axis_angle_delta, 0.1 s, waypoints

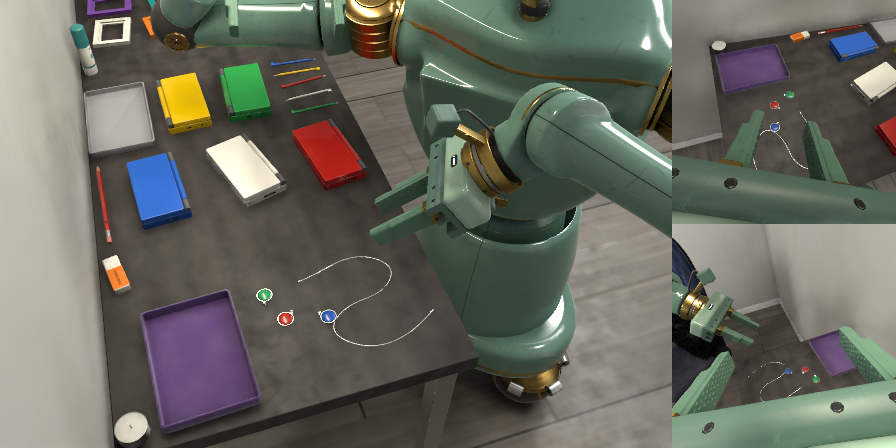R 441 -232 1104, 80 51 -32, 55 -83 5, 110. L 555 -46 972, 30 -69 -65, -94 -33 -9, 42. Camera 1016 137 1515, -59 -31 -75, -46 89 -1

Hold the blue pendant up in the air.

right position: 0.0 0.0 0.0; rotation: 0.37 -0.55 0.75 0.1
left position: 0.7 -1.0 -2.3; rotation: 0.82 0.33 -0.47 4.9
